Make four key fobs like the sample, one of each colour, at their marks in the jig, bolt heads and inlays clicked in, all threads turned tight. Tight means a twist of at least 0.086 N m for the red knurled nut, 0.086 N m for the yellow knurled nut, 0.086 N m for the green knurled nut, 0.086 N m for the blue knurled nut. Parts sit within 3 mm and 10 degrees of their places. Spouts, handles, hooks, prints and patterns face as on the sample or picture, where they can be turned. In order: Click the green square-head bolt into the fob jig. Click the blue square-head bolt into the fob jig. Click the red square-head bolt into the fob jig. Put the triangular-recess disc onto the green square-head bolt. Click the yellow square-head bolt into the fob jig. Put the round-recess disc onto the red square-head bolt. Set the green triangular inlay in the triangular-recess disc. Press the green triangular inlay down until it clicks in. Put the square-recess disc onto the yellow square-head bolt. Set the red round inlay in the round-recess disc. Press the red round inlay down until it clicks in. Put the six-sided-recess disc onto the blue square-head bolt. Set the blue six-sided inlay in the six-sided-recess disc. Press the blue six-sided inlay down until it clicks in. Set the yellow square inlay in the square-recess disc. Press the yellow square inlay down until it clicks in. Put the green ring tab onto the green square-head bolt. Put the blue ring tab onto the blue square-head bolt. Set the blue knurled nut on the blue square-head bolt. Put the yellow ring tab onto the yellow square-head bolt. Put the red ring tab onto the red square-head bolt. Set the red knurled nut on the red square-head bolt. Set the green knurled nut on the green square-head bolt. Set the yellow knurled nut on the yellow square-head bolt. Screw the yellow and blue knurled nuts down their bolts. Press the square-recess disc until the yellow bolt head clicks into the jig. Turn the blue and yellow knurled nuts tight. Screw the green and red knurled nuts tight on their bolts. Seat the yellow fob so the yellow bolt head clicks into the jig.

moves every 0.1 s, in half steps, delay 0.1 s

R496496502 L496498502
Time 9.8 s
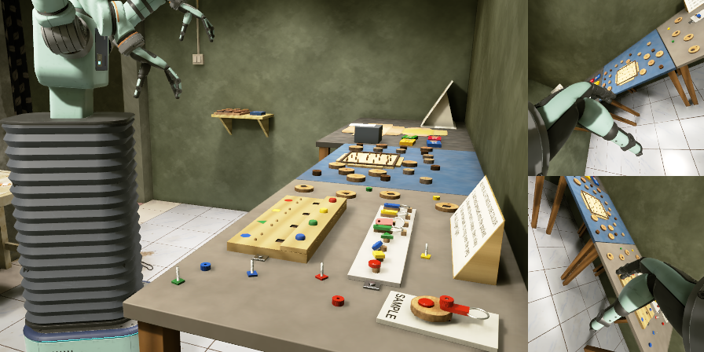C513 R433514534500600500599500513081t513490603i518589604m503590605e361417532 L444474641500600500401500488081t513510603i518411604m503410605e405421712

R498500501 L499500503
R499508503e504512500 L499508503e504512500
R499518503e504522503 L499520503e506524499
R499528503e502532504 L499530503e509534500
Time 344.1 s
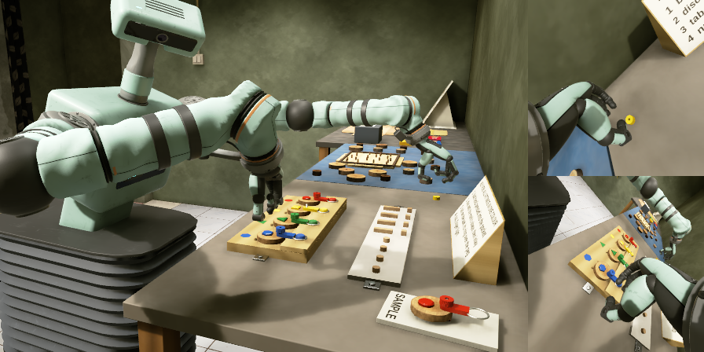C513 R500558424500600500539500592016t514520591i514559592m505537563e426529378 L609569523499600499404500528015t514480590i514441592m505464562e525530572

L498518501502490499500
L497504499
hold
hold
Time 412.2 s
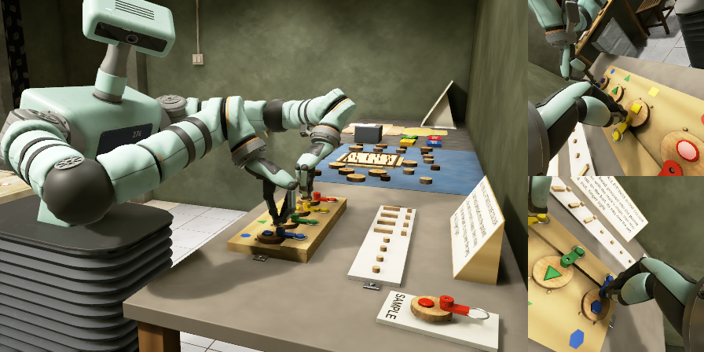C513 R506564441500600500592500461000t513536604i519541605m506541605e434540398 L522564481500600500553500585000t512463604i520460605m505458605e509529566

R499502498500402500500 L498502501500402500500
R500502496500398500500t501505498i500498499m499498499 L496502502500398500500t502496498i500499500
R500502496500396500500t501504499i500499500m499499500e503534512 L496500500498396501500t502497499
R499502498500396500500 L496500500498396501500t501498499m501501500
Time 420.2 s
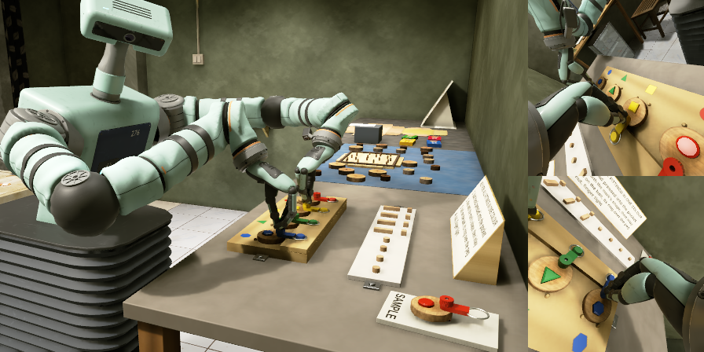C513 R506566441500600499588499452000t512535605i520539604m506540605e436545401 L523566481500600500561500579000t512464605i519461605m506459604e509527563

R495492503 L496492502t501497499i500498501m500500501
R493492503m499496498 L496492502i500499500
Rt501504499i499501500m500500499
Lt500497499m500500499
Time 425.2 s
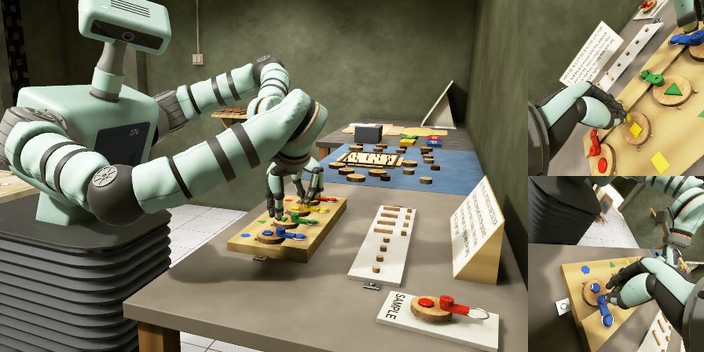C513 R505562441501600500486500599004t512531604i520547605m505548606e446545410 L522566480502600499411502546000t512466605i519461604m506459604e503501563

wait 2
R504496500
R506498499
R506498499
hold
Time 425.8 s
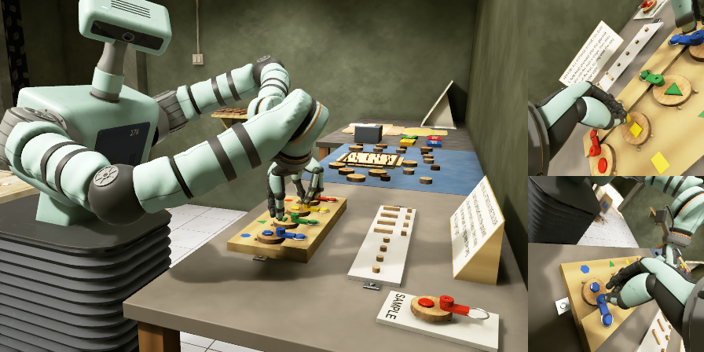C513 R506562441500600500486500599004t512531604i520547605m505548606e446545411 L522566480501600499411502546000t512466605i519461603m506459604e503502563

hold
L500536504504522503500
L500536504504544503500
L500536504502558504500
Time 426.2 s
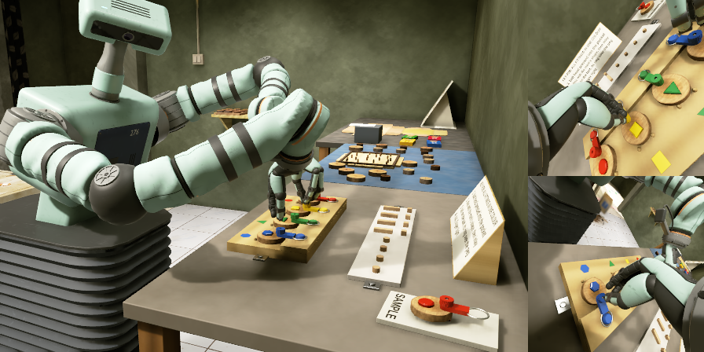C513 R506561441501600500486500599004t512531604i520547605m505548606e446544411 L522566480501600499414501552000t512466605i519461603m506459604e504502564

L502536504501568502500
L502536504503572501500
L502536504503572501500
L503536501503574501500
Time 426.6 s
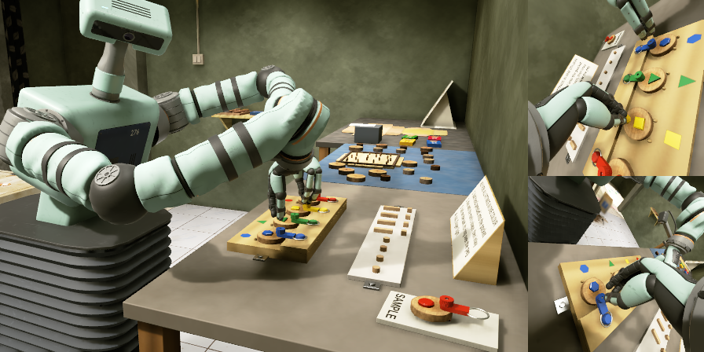C513 R506561441501600500486500599004t512531604i520547605m505548606e446544411 L522566480501600499454501589000t512466605i519461603m506460604e506510574

L503536501503574501500
L505536502501572502500
L505536502501572502500
L504536500503574501500
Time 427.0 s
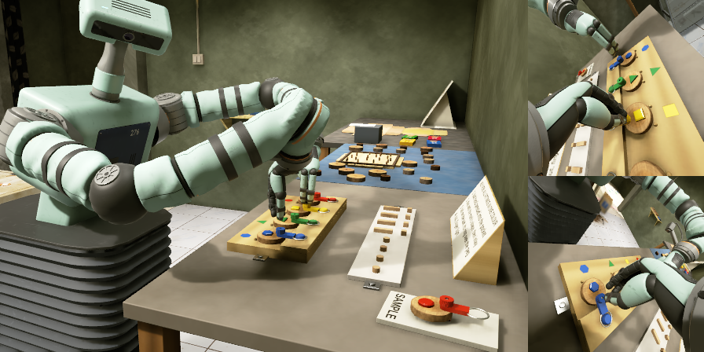C513 R506561442501600500486500599004t512531604i520547605m505548606e446544411 L522566480501600499500501600000t512467605i519461603m506460603e507517574

L506536499503572501500
L506536499501564502500
L506536499500552500500
L506536499500532500500
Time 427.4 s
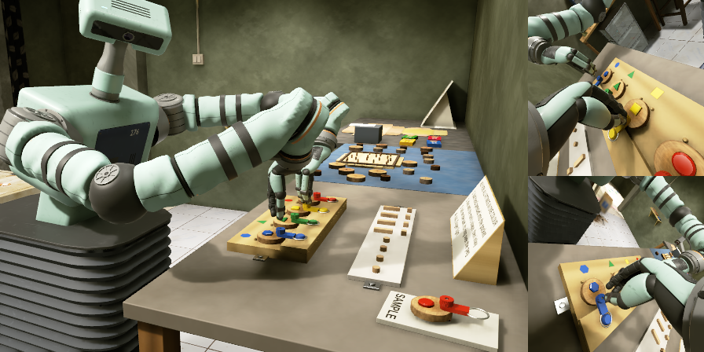C513 R506561442501600500486501599004t512531604i520547605m505548606e446544411 L522566480500600500549500587000t512467605i519461603m506460603e509525565

hold
hold
L506536499500516500500
L506536499500530500500
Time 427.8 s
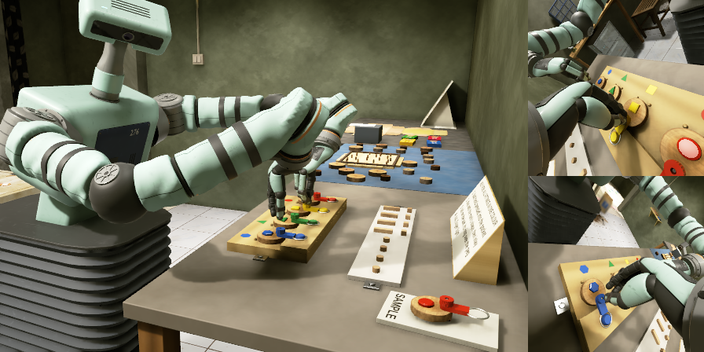C513 R506561442501600500486501599004t512531604i520547605m505548606e446544411 L522566480501600500562500579000t512467605i519461603m506460603e508527561

L505536497501540502500e496536455
L505536497503544501500e494544445
L505536497502540499500e491542449
L506536499500534500500e490534456
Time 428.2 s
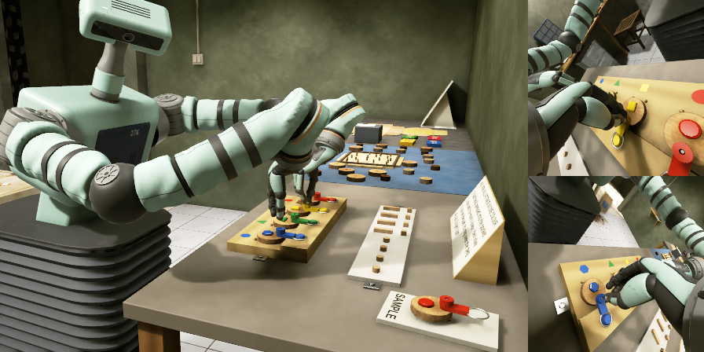C513 R506561442501600500486500599004t512531604i520547605m505548606e446544411 L522566480500600500582500558000t512467605i519461603m506460603e507531552

L506536499500522500500e493528472
hold
R504502498
hold
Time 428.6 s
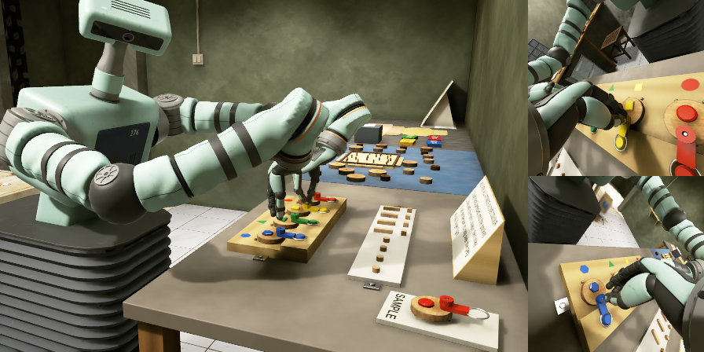C513 R506561442501600500486501599004t512531604i520547605m505548606e446544411 L522566480501600500588499547000t512467605i519461603m506460603e507532549

hold
L506528499
L504520500
L503512501e499516498
L501504502e498516496
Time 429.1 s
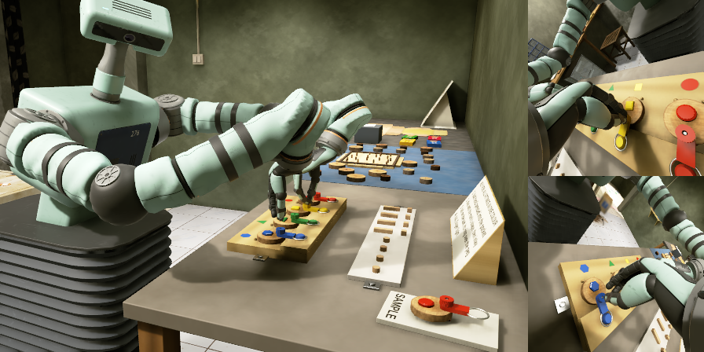C513 R506562441500600500486500599004t512531604i520547605m505548606e446544411 L523566480501600501588499547000t513466605i520460604m506460604e507532549

L498498501m499502499
L496492502t501490497
hold
L495494504t501492498m500502499
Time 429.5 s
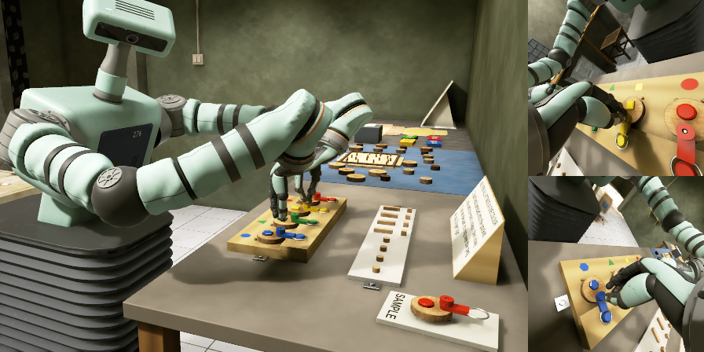C513 R507561441500600500486500599004t512531604i520547605m505548606e446544410 L523565480501600501588499547000t513463604i520458605m505459604e507532550

Lt501492497m500503499
hold
hold
Lt501492497
L498502501
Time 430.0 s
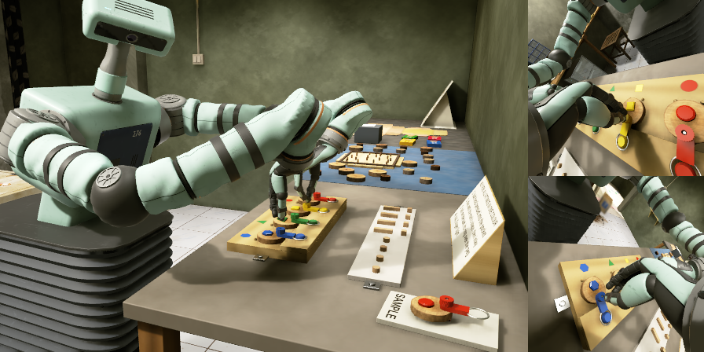C513 R506561441500600500486500599004t512531604i520547605m505548606e446544410 L523565481501600500588499547000t513463604i520458605m505458605e507532550

Lt500495498i499502500m500502499
Lt500497499i499501500m500501499
hold
hold
L496484502t501497499i500501500m499500500
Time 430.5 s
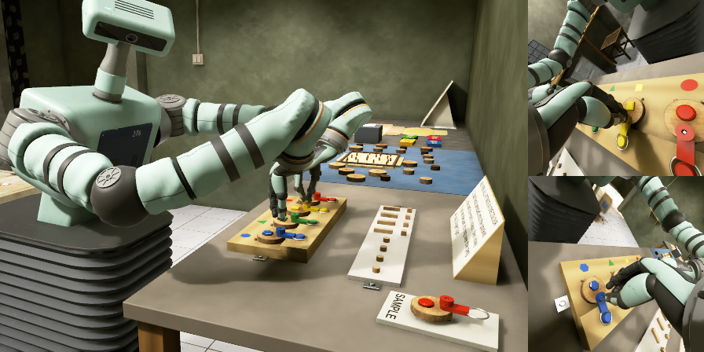C513 R506561441500600500486500599004t512531604i520547605m505548606e446544410 L523565480501600500588499547000t513464604i520458605m505458605e507532550

L496472502t501500499i500498500m500498500
L498480501t500504500i500496500m500495501
Lt500505500i500495500
hold
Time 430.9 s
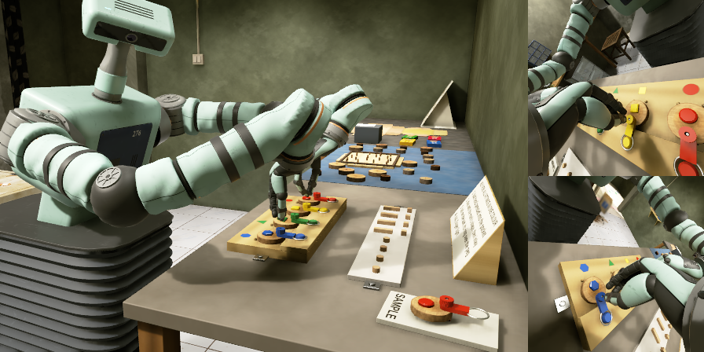C513 R506561441500600500486500599004t512531604i520547605m505548606e446544410 L523562480501600500588499547000t513466604i520455605m505455605e507530549

L497498504
hold
hold
hold
hold
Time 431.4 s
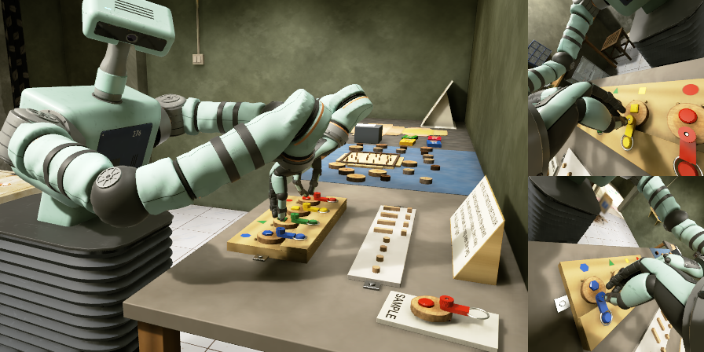C513 R506562441500600500486500599004t512531604i520547605m505548606e446544410 L523562480500600500588499547004t513469604i520452605m505453606e507530550

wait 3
L496500502500472500500t500495500i500505500m500506499
L497502504500440500500
L498504505498420501500t500495500i500505500
L495506504498410501500t500497499i499503499m500501499
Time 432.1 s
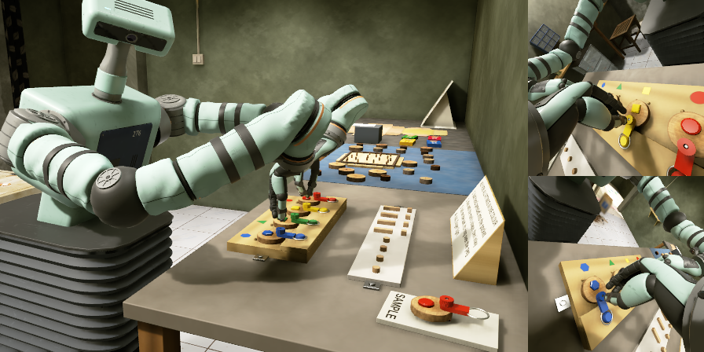C513 R506562441500600500486500599004t512531604i520547605m505548606e446544410 L523562480501600501576499565000t512466605i520455606m505457605e508532556

L495504504500404500500t501493497i499505498m500503498
L496504502500404500500t501494498m500503499
L496504500497416499500t500496499i500502499
L496504500497432499500
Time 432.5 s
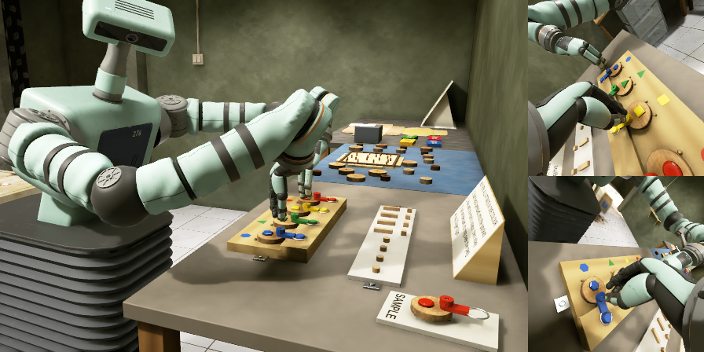C513 R506562441500600500486500599004t512531604i520547605m505548606e446544410 L522564481500600501507499600000t513465604i520458605m506458605e508530575

L498508501498460501500
L498512501
L500518500
L502522499500500500500
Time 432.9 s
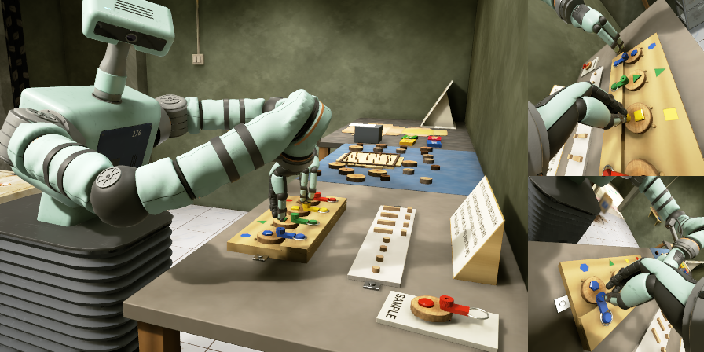C513 R506562441500600500486500599004t512531604i520547605m505548606e446544410 L522566481500600500483500598000t513465604i520458605m506458605e508529576

L502528499t501494498i499502500
L504534500t501490497i499503500m500503499
hold
Lt502489496
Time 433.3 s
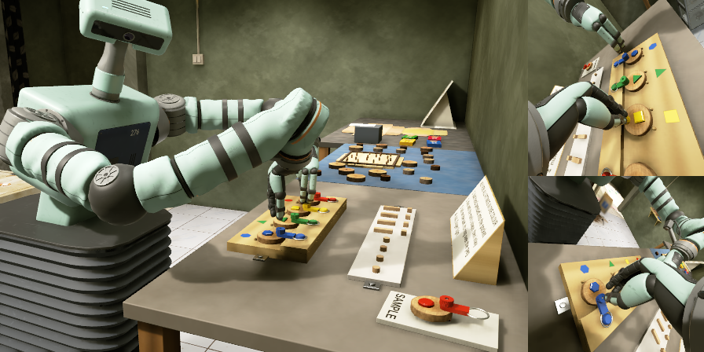C513 R506561441501600500486500599004t512531604i520547605m505548606e446544411 L522566480501600498482502598000t512467605i519462604m505461604e508530576

hold
L504534503
L504534503503504501500
L504534505503522501500
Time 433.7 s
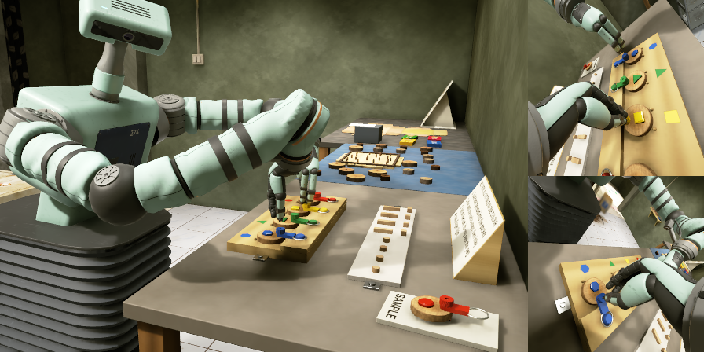C513 R506562441500600500486500599004t512531604i520547605m505548606e446545411 L522566480501600498483502599000t512467605i519463604m505461603e508530575

L505534506504544500500
L504534505504562500500
L506534504503572501500
L506534504502576499500
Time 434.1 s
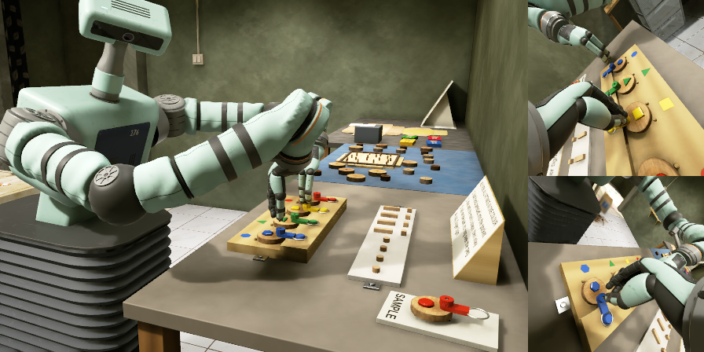C513 R506561441501600500486500599004t512531604i520547605m505548606e446544411 L522566480500600499525501597000t512467605i519462604m506462604e509534570

L505534502502578499500
L505534502502578499500
L506534499502576499500
L506534499502568499500
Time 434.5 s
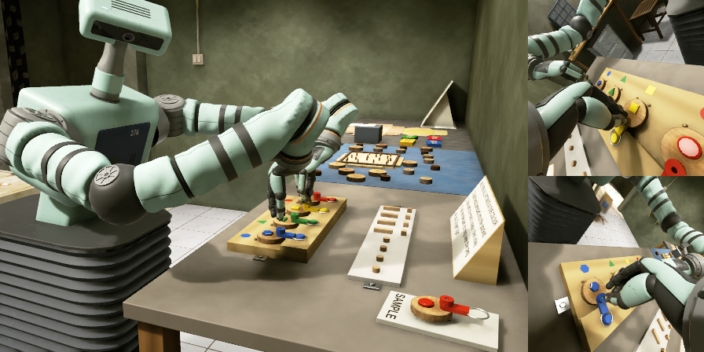C513 R506561441501600500486500599004t512531604i520547605m505548606e446544411 L522566480500600499573501568000t514468605i519462604m506462604e508535557

L504534500502556499500
L504534500501534497500
hold
hold
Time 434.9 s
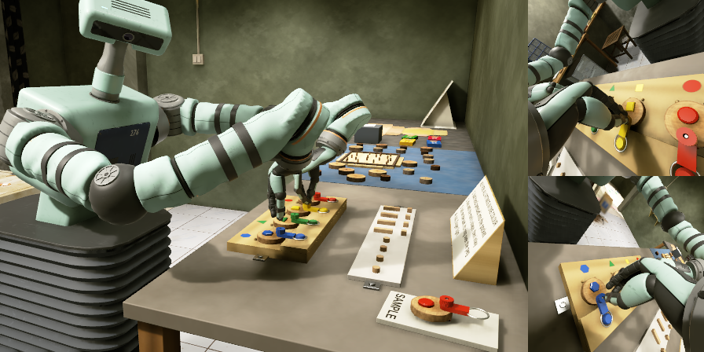C513 R506561441501600500486500599004t512531604i520547605m505548606e446544411 L522566480500600500588500548000t515468605i519461604m506462604e506533549

hold
L504528500
L505520502
L504512503
L502506504
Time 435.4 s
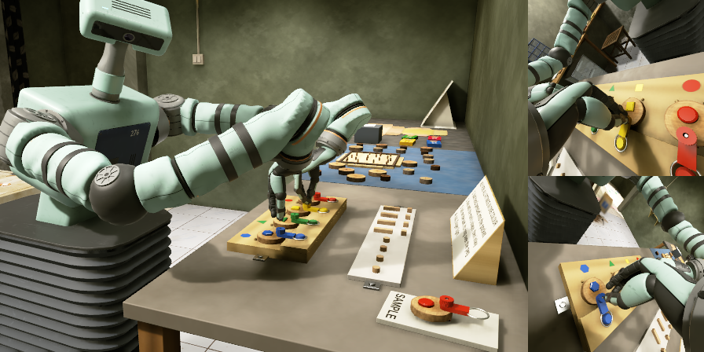C513 R506562441500600500486500599004t512531604i520547605m505548606e446544411 L522566480500600500588500548000t514467605i520460605m506462604e507533549

L499498503500502500500
L499494503m499501499
L497492504t500492498i499502499m499500500
Lt500492498i499503499
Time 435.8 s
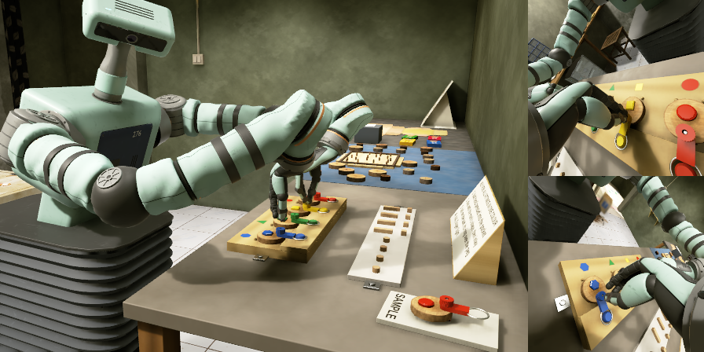C513 R507562441500600500486500599004t512531604i520547605m505548606e446544410 L523566480500600501588500547000t513465604i520459605m506461604e507533549

Lt500491497i499504498m500502499
Lt500493497i499504498m500502499
Lt500494498i499503499m500501499
Lt500492497i498504499m500502499
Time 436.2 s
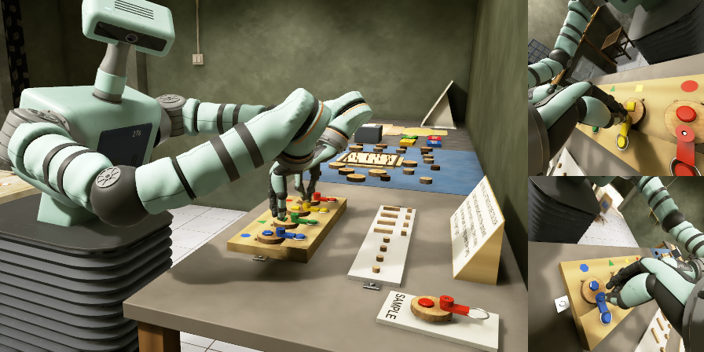C513 R506561441500600500486500599004t512531604i520547605m505548606e446544410 L523565481500600500588500547000t513464604i520459605m505460604e507532550

L498498501t500491497
L496484502t500495498i499502499m500500499
L496474502t500501499i500497499m500496500
L497480504t500505500i501494500m500493501e498500487
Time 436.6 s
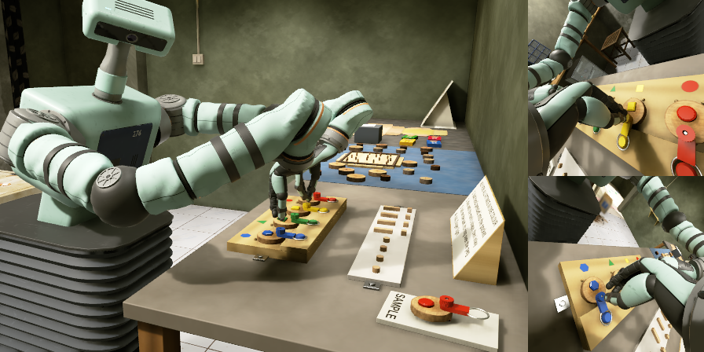C513 R506561441500600500486500599004t512531604i520547605m505548606e446544410 L523564480500600500588500547000t513464604i520459605m505460604e507531550

Li501494500
L498500501i500496500
hold
L496496502
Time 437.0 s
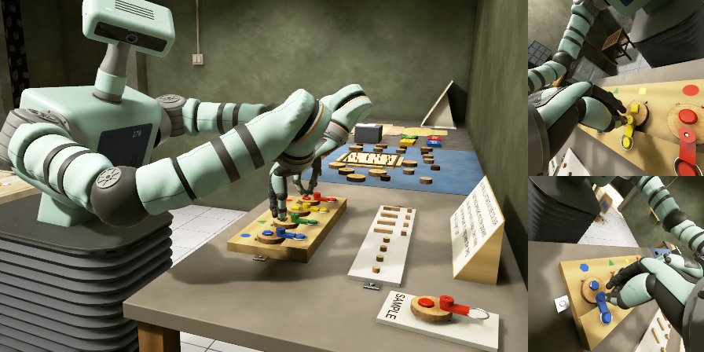C513 R506562441500600500486500599004t512531604i520547605m505548606e446544410 L523561480500600500588500547003t513468604i521453605m505453605e507531549

L497486504500494500500
R499496503 L499478507500486500500
R500480509500498500500 L500478509500470500500
R505466520500494500500 L502482513500454500500
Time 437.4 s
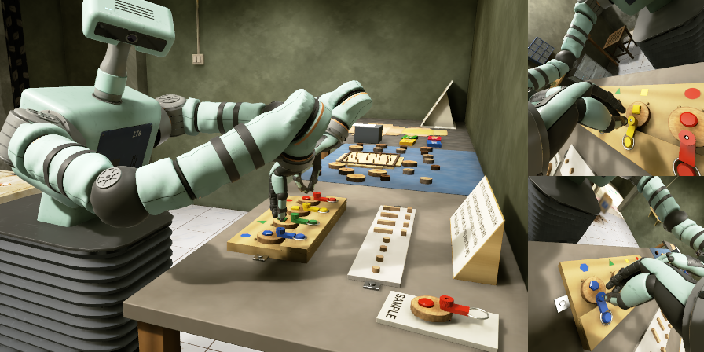C513 R507561441500600500486500599004t512531604i520547605m505548606e446543410 L523558481500600500584500554004t513469604i520453605m505453605e508530553

R518468547500488500500 L504488518498444501500
R529482573500482500500 L505490520498440501500
R529502579500480500500 L506492522500440500500
R524520568500482500500 L506494522500440500500
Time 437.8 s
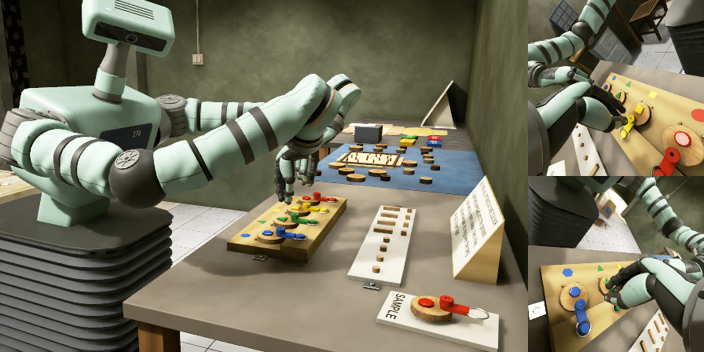C513 R511556453500600500475500597004t512531604i520547605m505548606e455538421 L524556484500600500554500584004t513469604i520452605m505453605e509530568

R514530542499486498500e526516554 L505494520500438500500
R504532518499490498500 L504494518500438500500
R499520503 L504496518498440501500
L505498520500440500500
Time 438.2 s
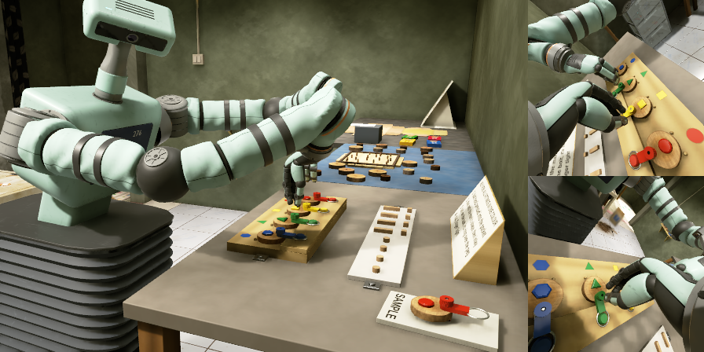C513 R515562461500600500466500594004t512531604i520547605m505548606e458540428 L526555488500600501515499599004t513469604i520452605m505453605e508528577

L505498520500440500500
R496496500 L503500521500440500500
L505500520500438500500
L504500518500438500500
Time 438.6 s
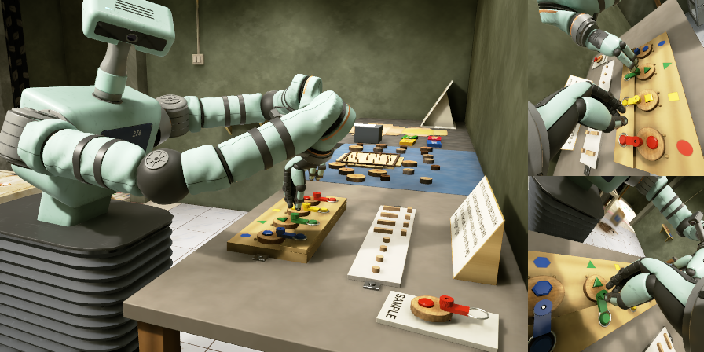C513 R515563461500600500466500594004t512531604i520547605m505548606e458541428 L527556493500600500470500595004t513469604i520452605m505453605e506524586

L504502518500438500500
L504506518500438500500
L503508516500438500500
L503510514500438500500
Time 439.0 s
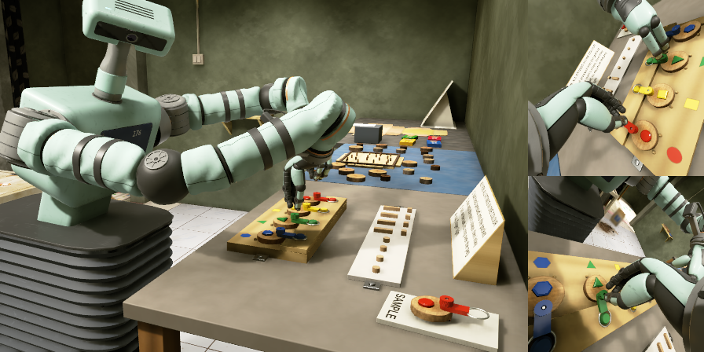C513 R515563461500600500466500594004t512531604i520547605m505548606e458541428 L529557497500600500425500567004t513469604i520452605m505453605e505518587

L501512511500438500500
L499514507500440500500
L500514504500446500500
L499512503500452500500
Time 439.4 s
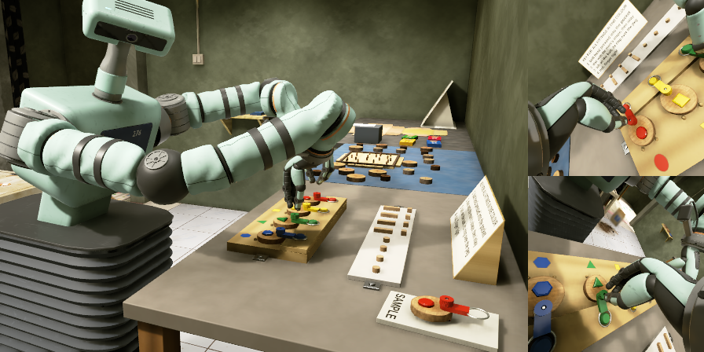C513 R515563461500600500466500594004t512531604i520547605m505548606e458541428 L530561500500600500404500527004t513469604i520452605m505453605e506514581

L498508501502464499500
L497506499502476499500
L497502499500486500500
hold
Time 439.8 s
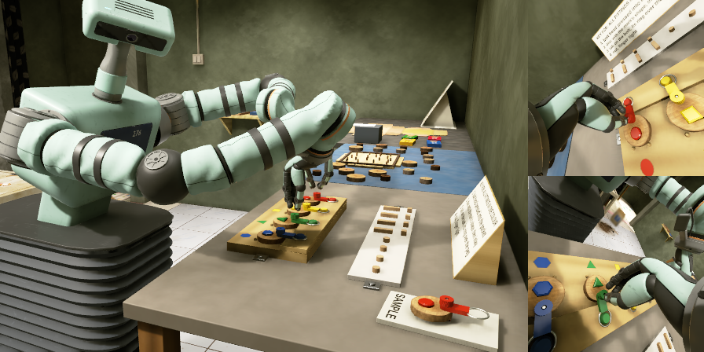C513 R515563461500600500466500594004t512531604i520547605m505548606e458541428 L530563500500600500400500504004t513469604i520452605m505453605e506512576

hold
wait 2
R496498500
R492496502 L497496499
hold
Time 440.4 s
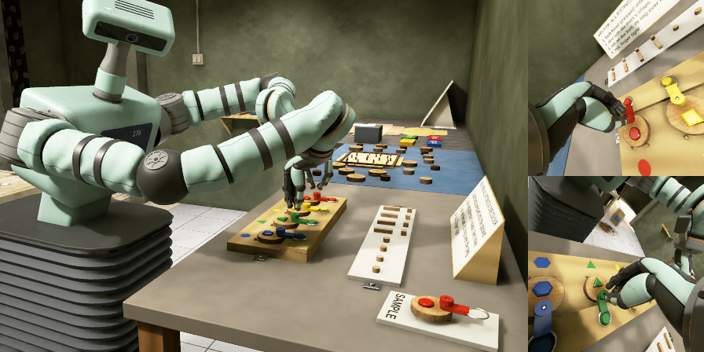C513 R515563461500600500466500594004t512531604i520547605m505548606e457541428 L530563500500600500400500502004t513469604i520452605m505453605e506512575

hold
R497498499
R499504498 L498502501
R499510498 L496506502
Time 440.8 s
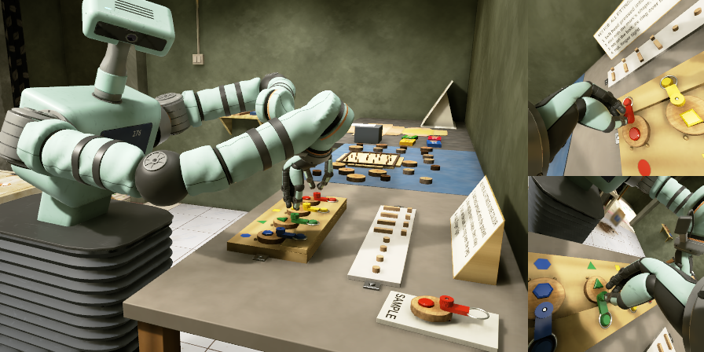C513 R514563461500600500466500594004t512531604i520547605m505548606e457542427 L530563500500600500400500502004t513469604i520452605m505453605e506512575

R497514499 L496510500
R497514499500504500500 L497512499500506500500
R497508499500532500500 L498508501500532500500
R496506497500564500500 L498506501500562500500m500499500
